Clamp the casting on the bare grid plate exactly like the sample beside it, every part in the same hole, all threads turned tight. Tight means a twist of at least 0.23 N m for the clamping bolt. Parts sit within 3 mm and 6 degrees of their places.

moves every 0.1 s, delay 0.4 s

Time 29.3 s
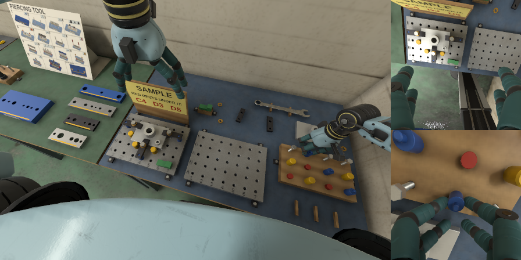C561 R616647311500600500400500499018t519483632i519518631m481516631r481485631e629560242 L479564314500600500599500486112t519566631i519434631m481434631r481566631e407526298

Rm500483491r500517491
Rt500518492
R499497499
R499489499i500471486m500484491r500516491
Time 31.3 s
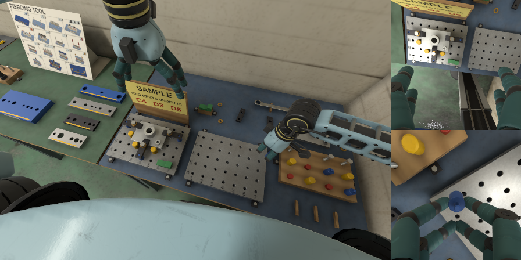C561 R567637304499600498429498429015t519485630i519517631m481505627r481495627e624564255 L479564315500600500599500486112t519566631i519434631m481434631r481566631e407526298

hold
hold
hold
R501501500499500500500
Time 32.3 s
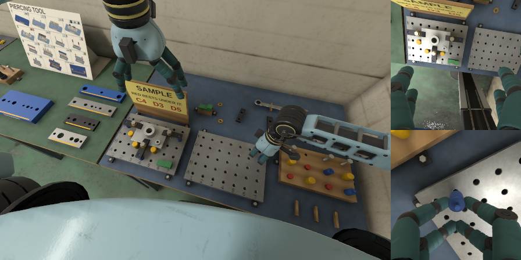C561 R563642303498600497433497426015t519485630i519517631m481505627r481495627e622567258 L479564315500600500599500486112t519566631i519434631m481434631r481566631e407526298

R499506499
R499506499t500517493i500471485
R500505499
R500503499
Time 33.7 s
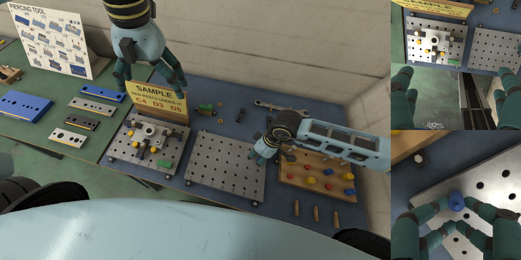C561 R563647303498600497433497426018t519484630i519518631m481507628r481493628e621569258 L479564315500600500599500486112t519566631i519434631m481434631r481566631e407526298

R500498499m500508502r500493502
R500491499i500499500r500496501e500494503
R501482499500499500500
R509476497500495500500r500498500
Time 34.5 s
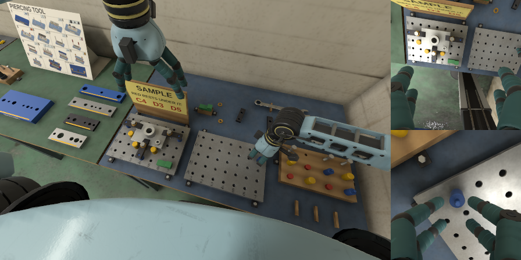C561 R564643303498600497434497425031t519476631i519524631m481523631r481478631e621567258 L479564315500600500599500486112t519566631i519434631m481434631r481566631e407526298

R559496483501472500500
R559498483501472500500
R559498483501472499500
R559498483501472499500
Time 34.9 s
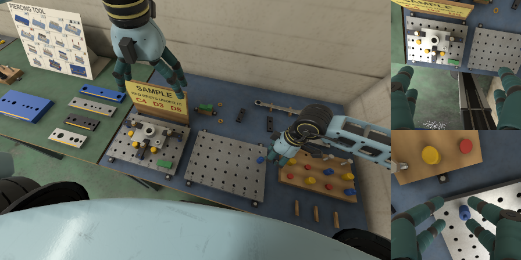C561 R577637299499600497452498412031t519476631i519524631m481523631r481477631e627561249 L479564314500600500599500486112t519566631i519434631m481434631r481566631e407526298

R559498483501472499500
R557500483501473500500
R552503485501476500500
R540507488501482499500
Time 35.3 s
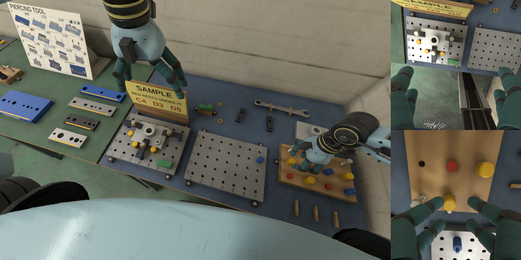C561 R599636294500600499485499401031t519476631i519524631m481523631r481477631e631555232 L479564315500600500599500486112t519566631i519434631m481434631r481566631e406526298

R526509492500487499500
R513507496
hold
hold
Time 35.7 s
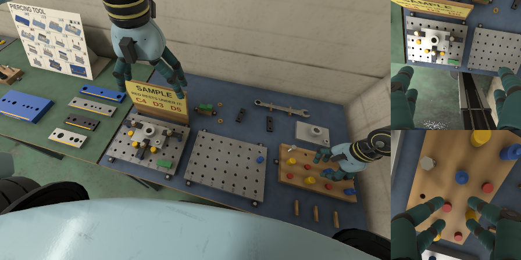C561 R619637289499600500517500401031t519476631i519524631m481523631r481477631e630550221 L479564315500600500599500486112t519566631i519434631m481434631r481566631e406526298

hold
hold
hold
R499507498
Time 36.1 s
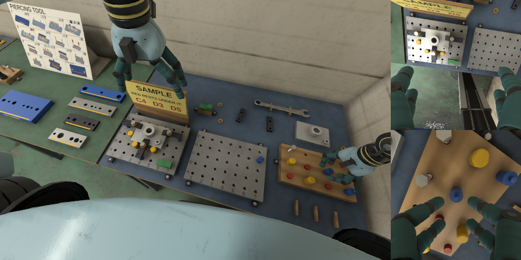C561 R624639287500600500525500403031t519476631i519524631m481523631r481477631e630549219 L479564315500600500599500486112t519566631i519434631m481434631r481566631e406526298

R499514498
R499519498
R499517499
R499511499
R499505499501500500500
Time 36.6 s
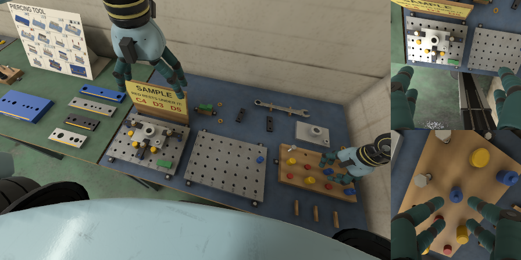C561 R624641287500600500525500403031t519476631i519524631m481523631r481477631e630549220 L479564315500600500599500486112t519566631i519434631m481434631r481566631e406526298

hold
hold
hold
Rt500507500i500494500m500495500r500505500
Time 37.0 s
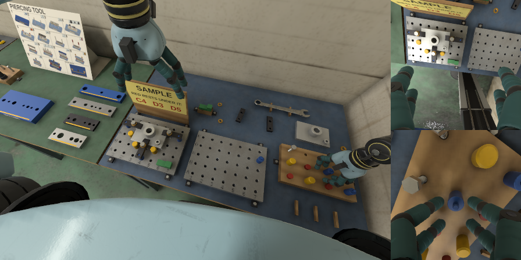C561 R624646287500600500525500403031t519476631i519524631m481523631r481477631e630551222 L479564315500600500599500486112t519566631i519434631m481434631r481566631e406526298

Rt500503500i500498500m500498500r500502500
Rt500508497i500488497m500488497r500512497
Rt500506499i500495500m500496500r500504500
Rt500504500m500496500
Rt500498501i500502501m500498502r500501502
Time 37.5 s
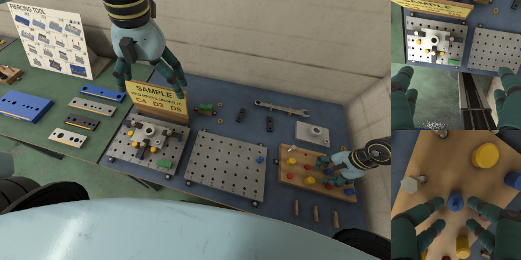C561 R624647287500600500525500403029t519478631i519523631m481522631r481477631e631551222 L479564315500600500599500486112t519566631i519434631m481434631r481566631e406526298

Ri500502500m500497501r500503501
hold
Rt500507498i500490497m500493497r500507497
Rt500515495i500479492m500483492r500516492
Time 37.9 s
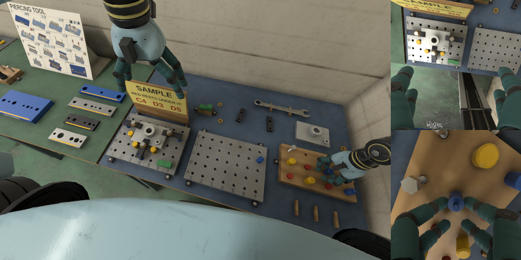C561 R624647287500600500525500403018t519483631i519518631m481516630r481484630e631551222 L479564315500600500599500486112t519566631i519434631m481434631r481566631e406526298

Rt500501500i500501500m500501500r500501500
Rt500505498i500491497m500494498r500506498
Rt500512495i500480492m500487494r500514494
Rt500518492i500472486m500477487r500522488
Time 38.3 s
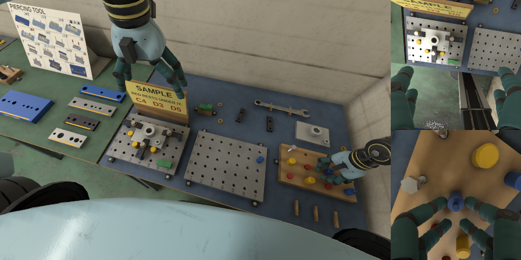C561 R624647287500600500525500403020t519482631i519518631m481512631r481487631e630551222 L479564315500600500599500486112t519566631i519434631m481434631r481566631e406526298

Rm500480488
Rm500480488
R499497499i500474487
R499488499m500481489
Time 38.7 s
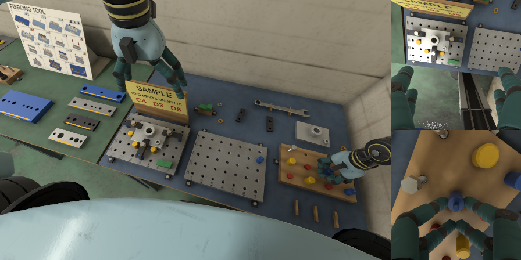C561 R624647287500600500525500403016t519484630i519517631m481506628r481494628e631551222 L479564315500600500599500486112t519566631i519434631m481434631r481566631e406526298

R497479499
R489473498
R477474497
R461480496
R446488495499500500500
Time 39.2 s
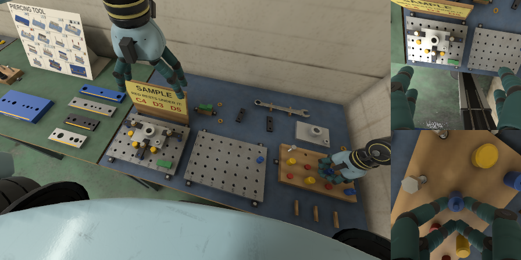C561 R624646287500600500525500403015t519484630i519516630m481505628r481494628e630551221 L479564315500600500599500486112t519566631i519434631m481434631r481566631e406526298

R438494494
R435498494
R434499494
R434500493
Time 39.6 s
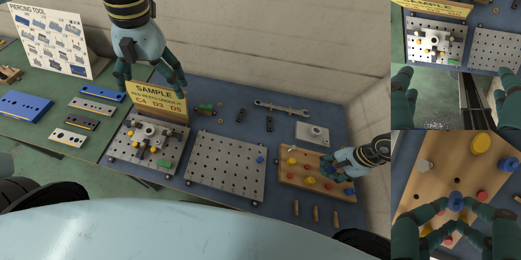C561 R617637286500600501525501403015t519485630i519516630m481505628r481494628e630548218 L479564315500600500599500486112t519566631i519434631m481434631r481566631e406526298

R434500493499500500500t500516493r500518489e500518539
R434500493
R435499494
R435500493
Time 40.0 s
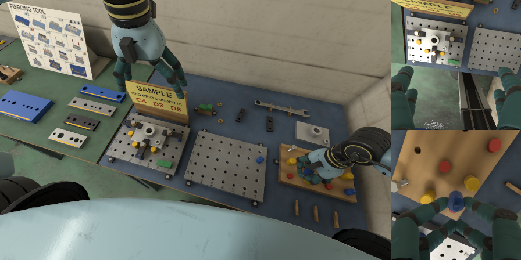C561 R595636284501600500525500403015t519485630i519516630m481505628r481495628e631551224 L479564315500600500599500486112t519566631i519434631m481434631r481566631e407526298

R434500493499500501500
R434500493
R435500494
R436500494
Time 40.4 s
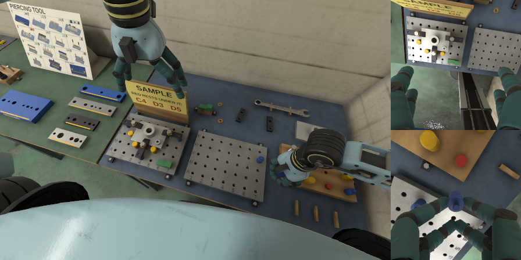C561 R571636282501600499525499403015t519485630i519516630m481505628r481494628e629558239 L479564315500600500599500486112t519566631i519434631m481434631r481566631e407526298

R438503493
R444507494
R458511495e463517526
R474513496
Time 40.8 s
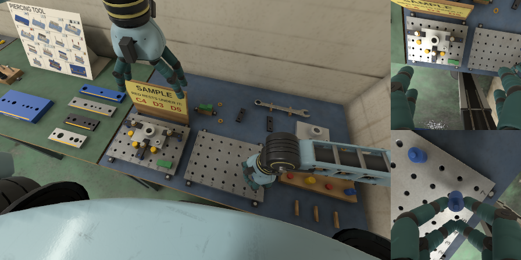C561 R548636280501600498525498403015t519485630i519516630m481505628r481494628e620569260 L479564315500600500599500486112t519566631i519434631m481434631r481566631e407526298

R488510497
hold
hold
hold
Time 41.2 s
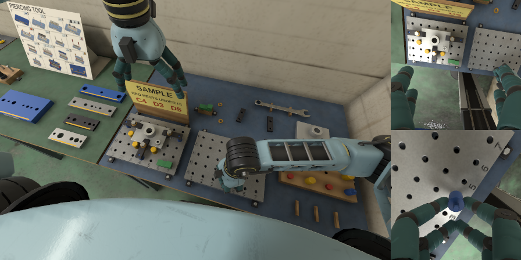C561 R528638278501600498525498403015t519485630i519516630m481505628r481494628e604579274 L479564314500600500599500486112t519566631i519434631m481434631r481566631e407526298

hold
hold
R500501500
R500503500500500499500
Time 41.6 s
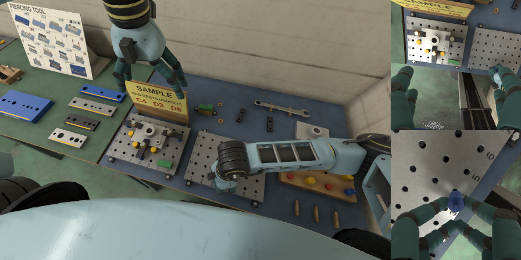C561 R525641278501600498525498403015t519485630i519516630m481505628r481494628e601580276 L479565315500600500599500486112t519566631i519434631m481434631r481566631e407526298

R500505500
R501506499
R501507499
R501507499
R500506499
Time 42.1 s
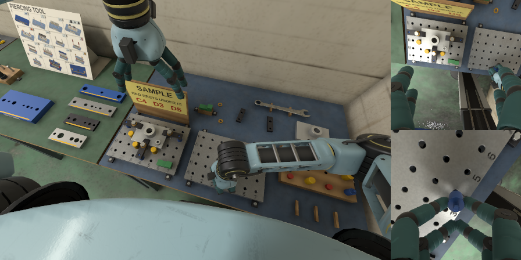C561 R525642278501600498525498403015t519485630i519516630m481505628r481494628e601581276 L479565315500600500599500486112t519566631i519434631m481434631r481566631e407526298

R500506499
R500506499
R500506499
hold
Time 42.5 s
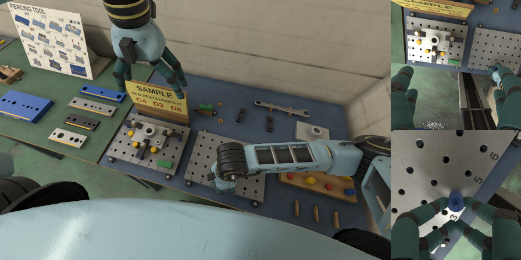C561 R525645278501600498525498403015t519485630i519516630m481505628r481494628e600581276 L479565315500600500599500486112t519566631i519434631m481434631r481566631e407526298

hold
hold
R500500499t500512496i500480491m500486492r500514493
Rt500504499i500493498m500495498r500505498
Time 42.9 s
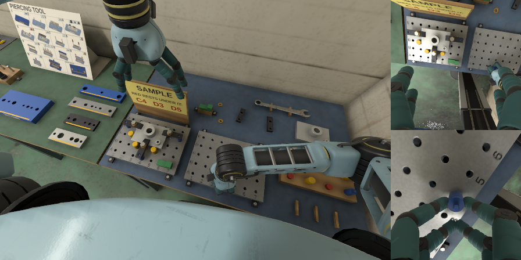C561 R525647278501600498525498403015t519485630i519516630m481505628r481494628e600582275 L479565315500600500599500486112t519566631i519434631m481434631r481566631e407526298

Rt500499500i500501500m500501500r500499500
Rt500497500i500503500m500503500r500497500
Rt500495500i500505500m500505500r500495500
Rt500492500i500507500m500513501r500488501
Rt500494500m500514502r500487502
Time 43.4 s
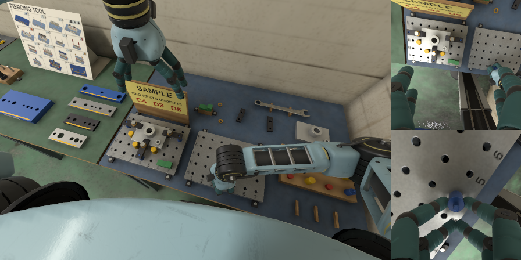C561 R525647278501600498525498403017t519484630i519517631m481506629r481494629e600582275 L479565315500600500599500486112t519566631i519434631m481434631r481566631e407526298

Rt500498500i500502500m500512502r500489502
R501498499r500493501
R501490499t500501501m500504501r500496501
R502481499
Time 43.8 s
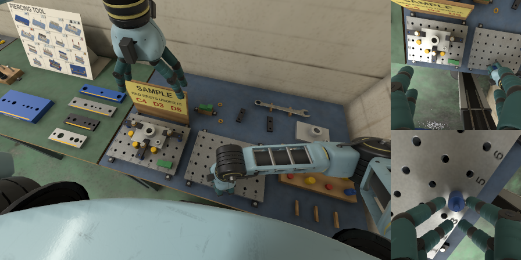C561 R525647278501600498525498403029t519477630i519523631m481513629r481486629e600582275 L479565315500600500599500486112t519566631i519434631m481434631r481566631e407526298

R512475500501499500500
R525475502500498500500
R543482503500496500500
R555489504500495500500
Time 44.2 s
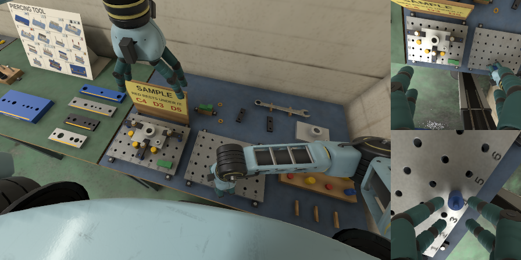C561 R525645278501600498525498403031t519477631i519524631m481522631r481478631e600582275 L479565315500600500599500486112t519566631i519434631m481434631r481566631e407526298

R563495503500494500500
R564497503500494500500
R564498501500494499500
R564499500500494499500
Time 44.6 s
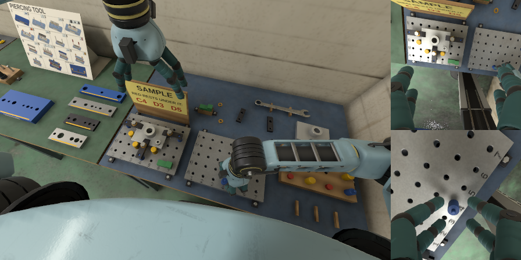C561 R536638279501600498528498404030t519477631i519524631m481523631r481477631e608576272 L479565315500600500599500486112t519566631i519434631m481434631r481566631e407526298

R564499498500494499500
R564499497501495500500
R564498495501495500500
R564498493501494499500
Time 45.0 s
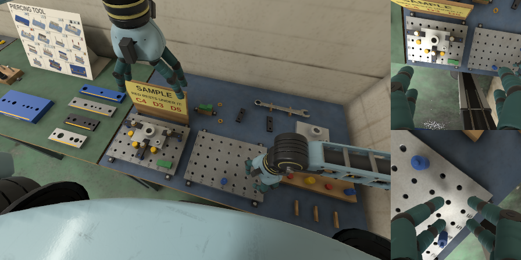C561 R558637280500600499535499406030t519477631i519524631m481523631r481477631e624566253 L479565315500600500599500486112t519566631i519434631m481434631r481566631e406526298

R564498491500494499500
R564499490500494499500
R563499488500494500500e494484460
R563499487500494500500e492488465
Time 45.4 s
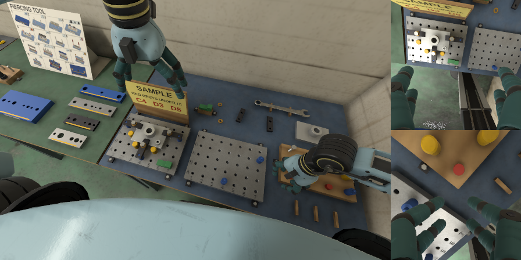C561 R581636280500600499541499409030t519477631i519524631m481523631r481477631e631555231 L479565315500600500599500486112t519566631i519434631m481434631r481566631e406526298

R562499485500494500500
R561499483500494499500
R558500483501494499500
R553503484501495499500
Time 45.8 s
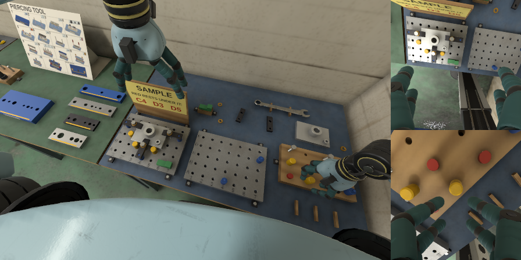C561 R605636276500600499548499412030t519477631i519524631m481523631r481477631e629547214 L479565315500600500599500486112t519566631i519434631m481434631r481566631e407526298

R541507488500496499500
R527510491
R514507495
R505503498
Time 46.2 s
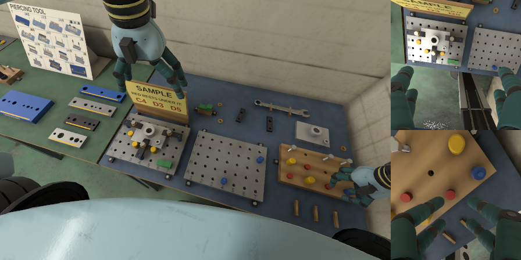C561 R626636271499600500554500416030t519477631i519524631m481523631r481477631e626544205 L479565315500600500599500486112t519566631i519434631m481434631r481566631e406526298

hold
hold
hold
hold
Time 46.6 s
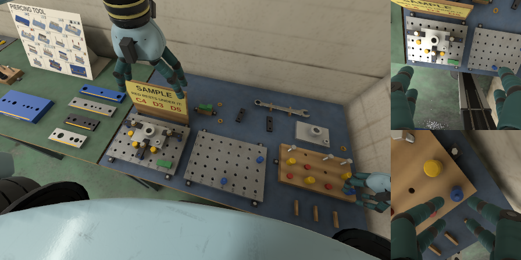C561 R636639268500600499557500418030t519477631i519524631m481523631r481477631e626543204 L479565315500600500599500486112t519566631i519434631m481434631r481566631e406526298

hold
R498499500
hold
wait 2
R499507498
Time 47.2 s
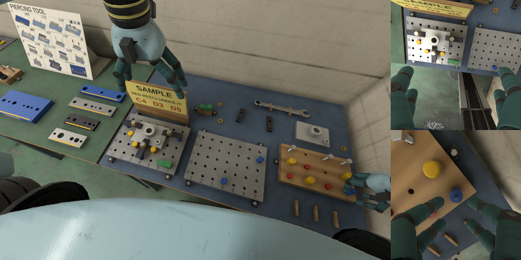C561 R636639268500600499557499418030t519477631i519524631m481523631r481477631e626543205 L479565315500600500599500486112t519566631i519434631m481434631r481566631e406526298

R500514497501500500500
R500519497
R499517498
R499511499
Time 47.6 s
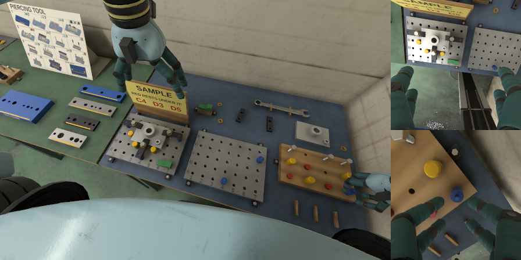C561 R636639268500600500557499418030t519477631i519524631m481523631r481477631e626543205 L479565315500600500599500486112t519566631i519434631m481434631r481566631e406526298

hold
hold
hold
Rt500507500i500495500m500494500r500506500
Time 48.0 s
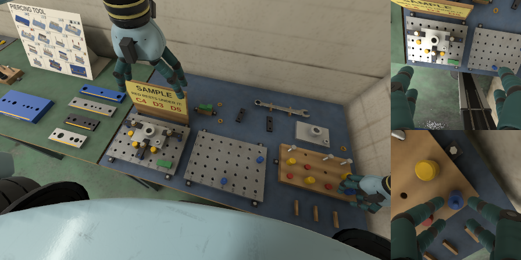C561 R636646268500600500557500418030t519477631i519524631m481523631r481477631e627544207 L479565315500600500599500486112t519566631i519434631m481434631r481566631e406526298

Rt500503499i500498499m500497499r500503499
Rt500508497i500488496m500488496r500512496
Rt500505500i500496500m500495500r500505500
Rt500503501m500497501r500503501
Rt500497501i500504502m500499502r500501502
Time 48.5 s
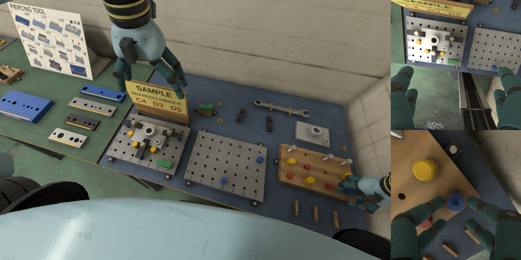C561 R636646268500600500557500418026t519480631i519522631m481521631r481479631e627544208 L479565315500600500599500486112t519566631i519434631m481434631r481566631e406526298

Rt500500499i500500501
R499500499t500509497i500489496m500490496r500510496
Rt500517494i500477491m500480490r500520490
Rt500520492i500472486m500475486r500525486
Rm500482489r500518489
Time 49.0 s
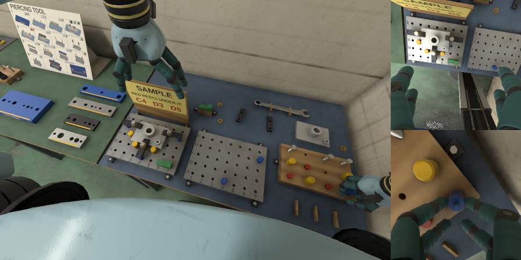C561 R636646268500600500557500418021t519482631i519519631m481515631r481485631e628544208 L479565315500600500599500486112t519566631i519434631m481434631r481566631e407526298

Ri500472486m500483490
R499497499m500483491r500516491
R499489499
R498479499e496498489
R493469501e494498484
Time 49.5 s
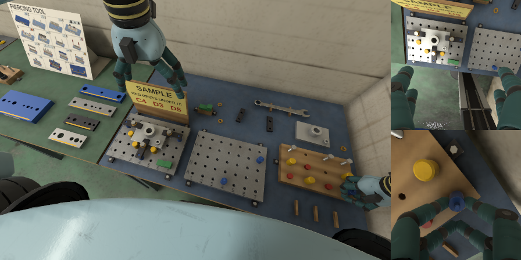C561 R636647268500600500557500418015t519486630i519517631m481505627r481495627e627545208 L479565315500600500599500486112t519566631i519434631m481434631r481566631e406526298

R486465504i500473487m500484491e494498486
R470469510e497497494
R454477515499501500500t500517493i500474488m500485492r500515492e502500505
R443487519499502501500e506506515
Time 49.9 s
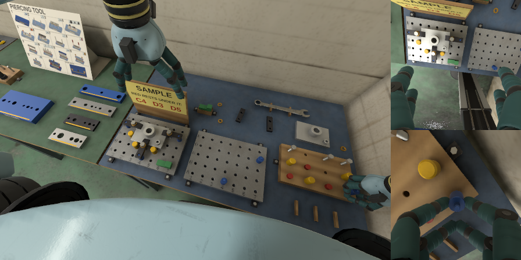C561 R636642268500600500557500418015t519486630i519517631m481505627r481495627e627544206 L479565315500600500599500486112t519566631i519434631m481434631r481566631e406526298

R439493521
R438498521500502500500t500516493i500475488m500486492
R437499521500502500500r500514492
R437499521500502500500t500515494i500475489
